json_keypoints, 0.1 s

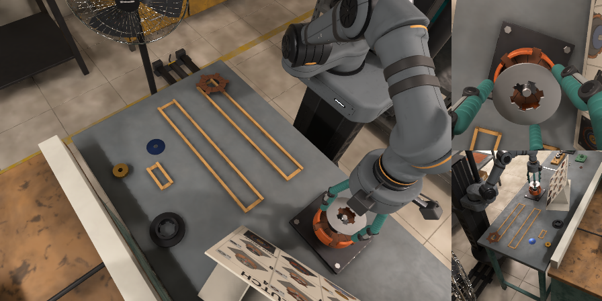R 420 338 120, 0 0 -100, 49 87 0, 86. Base. Camera 787 338 752, -34 -39 -85, -79 62 3
{"arm": {"points": [420.5, 337.9, 239.6, 394.6, 292.3, 119.4, 446.3, 384.3, 119.7]}, "base": [0.0, 0.0, 0.000]}

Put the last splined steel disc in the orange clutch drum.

{"arm": {"points": [420.6, 337.9, 227.6, 396.6, 296.7, 107.5, 444.3, 379.9, 107.7]}}
